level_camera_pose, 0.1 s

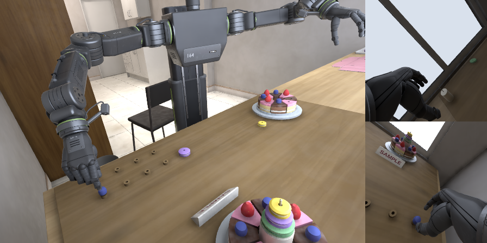R -230 303 348, 7 100 2, 36 0 -93, 19, tips 13 17 104, 13 62 105, 5 36 62, -9 34 55, -18 33 50. L 540 97 699, 15 93 -34, -38 37 85, 60, tips 13 -3 105, 17 -76 105, 4 -75 105, -10 -76 102, -23 -77 91. Base. Camera 369, -5 44 90, 99 11 0
R442576337507600502536500407019t500500500i500500500m500500500r500500500l500500500 L635524425515593466462537585060t500500500i500500500m500500500r500500500l500500500 B500500500

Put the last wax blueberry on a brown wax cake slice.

R442581337507600502536500407020
